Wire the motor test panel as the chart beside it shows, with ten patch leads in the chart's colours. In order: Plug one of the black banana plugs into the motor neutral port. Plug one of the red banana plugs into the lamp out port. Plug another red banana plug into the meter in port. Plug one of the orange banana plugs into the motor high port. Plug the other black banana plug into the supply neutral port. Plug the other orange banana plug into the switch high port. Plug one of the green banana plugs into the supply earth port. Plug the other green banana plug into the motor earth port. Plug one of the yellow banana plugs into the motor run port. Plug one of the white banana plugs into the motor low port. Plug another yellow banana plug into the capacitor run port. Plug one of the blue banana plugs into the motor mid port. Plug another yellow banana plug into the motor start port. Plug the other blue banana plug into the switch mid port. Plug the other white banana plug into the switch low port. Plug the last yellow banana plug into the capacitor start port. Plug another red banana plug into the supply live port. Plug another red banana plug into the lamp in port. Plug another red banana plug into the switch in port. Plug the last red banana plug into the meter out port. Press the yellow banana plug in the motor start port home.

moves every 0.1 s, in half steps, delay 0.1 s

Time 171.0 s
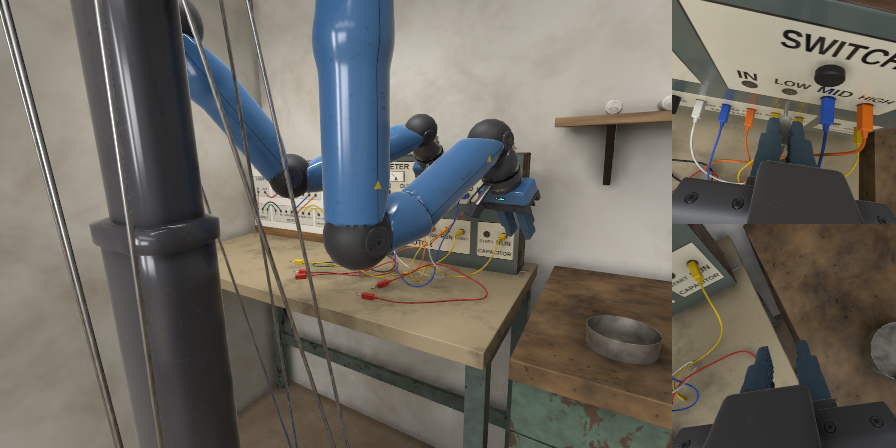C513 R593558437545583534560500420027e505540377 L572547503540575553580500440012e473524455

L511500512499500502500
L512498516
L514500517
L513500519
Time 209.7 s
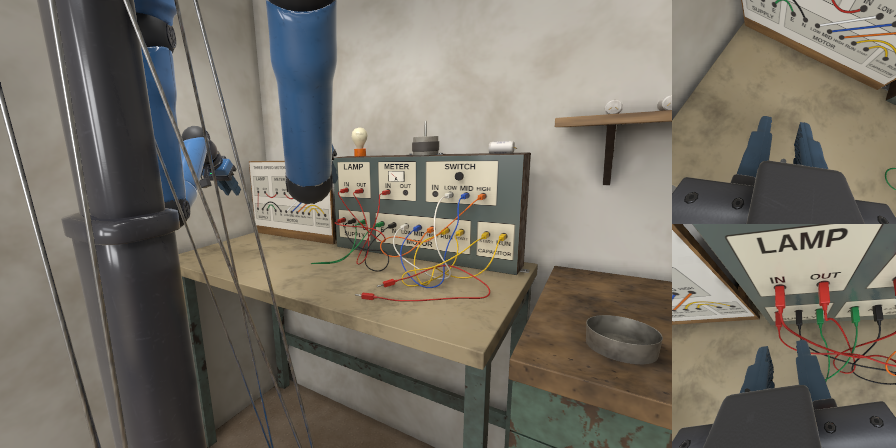C513 R493537543527580554589500454027e485527441 L412544558522575563594500467027e403540452

R501528444503448499500
R500528448503448499500
R500526448502448501500
R501526446502448501500
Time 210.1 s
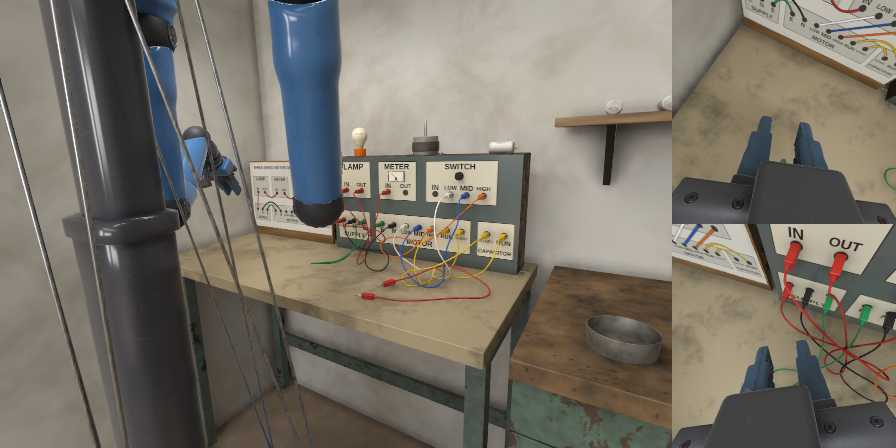C513 R493543530505578562600500492027e490535423 L413544558522575563594500467027e403540451

R501528446504448501500
R500528448504448501500
R500526448502448501500
R501526446502448501500
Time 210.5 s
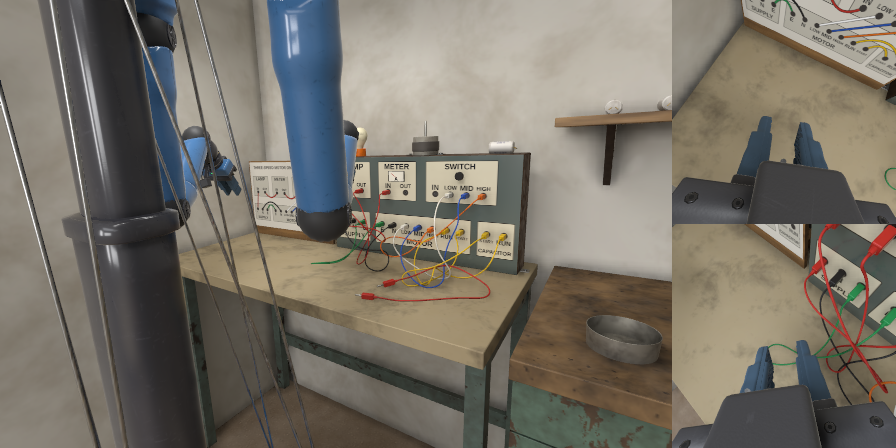C513 R493549518479577561595500532027e493538411 L413544558522575563594500467027e403540452

R501528446502448501500
R500528448502448501500
R500526448501450503500
R500526448501450503500
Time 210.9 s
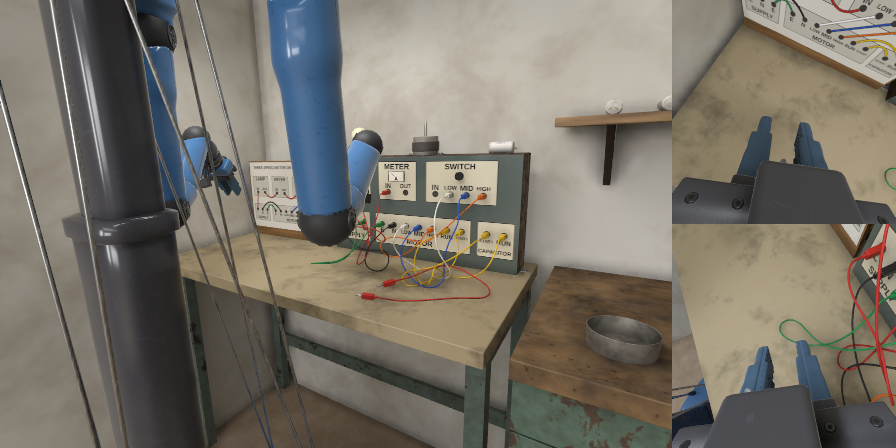C513 R493555505456575549574500567027e494539406 L413544558522575563594500467027e403540451

R501524452501454503500
R501518465502466501500
R501510477500478500500
R499504489498488499500
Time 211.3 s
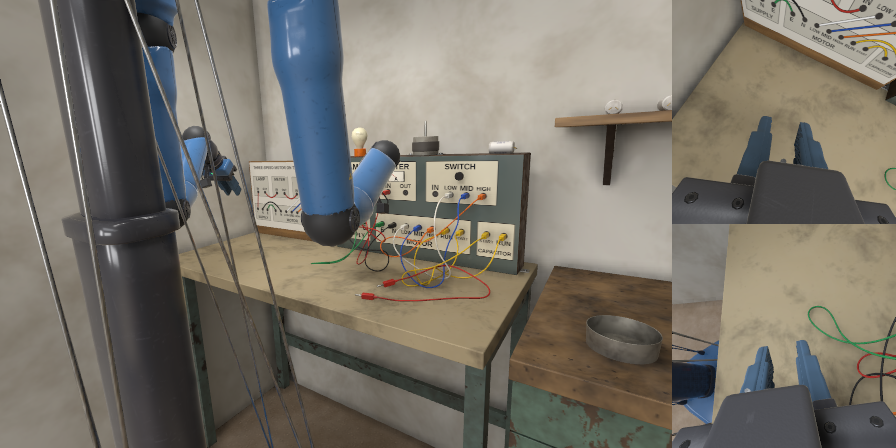C513 R493560495441574533548500588027e495539406 L413544558522575563594500467027e403540451

hold
R500500500500500500500
hold
hold
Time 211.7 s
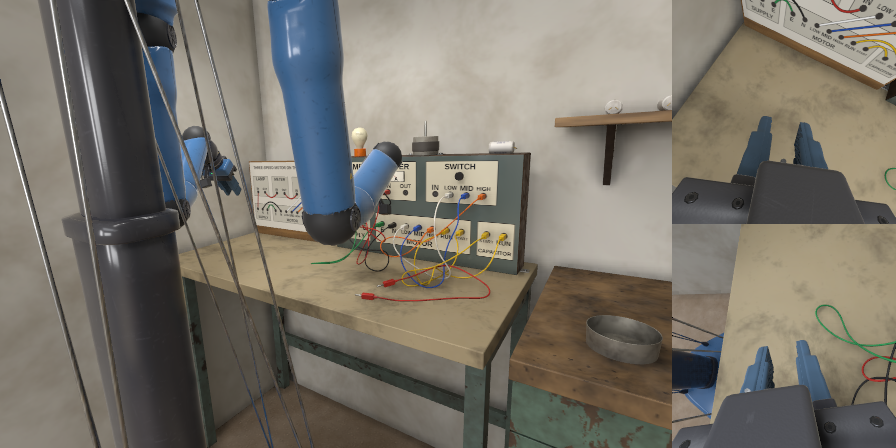C513 R493561494439574529544500590027e496539407 L413544558522575563594500467027e403540451

B500492500
B500478500
B501464500
B501457499
